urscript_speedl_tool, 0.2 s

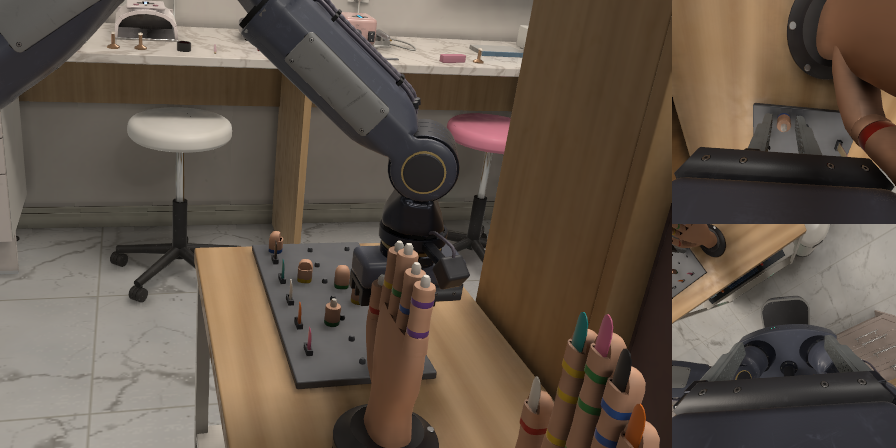R -202 50 373, 0 100 0, -18 0 -98, 110. L 109 462 702, 1 100 0, -97 1 -25, 31. Camera 493, 4 41 91, 100 -9 0

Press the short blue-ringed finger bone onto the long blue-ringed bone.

speedl(in_tool([0.000, 0.000, 0.000, 0.00, 0.00, 0.00]), a=5) # right
rq_move(0) # right
speedl(in_tool([0.000, 0.000, 0.000, 0.00, 0.00, 0.00]), a=5) # left
rq_move(255) # left
